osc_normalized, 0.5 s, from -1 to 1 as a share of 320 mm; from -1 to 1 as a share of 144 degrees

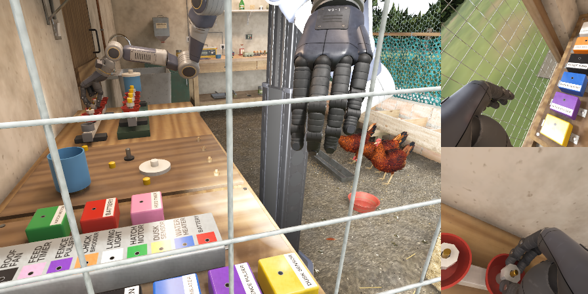R 496 -487 950, 0 1 -100, 88 -48 0, 19, tips 18 30 124, 24 64 125, 4 63 125, -10 42 57, -22 42 51. L 322 551 1110, 0 0 -100, -77 -64 0, 96, tips 15 12 123, 21 -106 124, 4 -106 125, -13 -107 122, -28 -104 102. Base. Camera 579 801 1221, -43 -82 -38, -88 47 -2

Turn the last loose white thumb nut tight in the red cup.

[0.002, 0.001, -0.001, -0.001, -0.001, -0.258, 0.96, -0.006, -0.003, 0.000, 0.000, 0.002, 0.002, 0.000, 0.000, 0.000, 0.000, 0.000, 0.000, 0.000, 0.000, 0.000, 0.001, 0.001, -0.001, 0.000, 0.000, 0.000, -1.00, 0.000, 0.000, 0.000, 0.000, 0.000, 0.000, 0.000, 0.000, 0.000, 0.000, 0.000, 0.000, 0.000, 0.000, 0.000, 0.000, 0.000, 0.000]
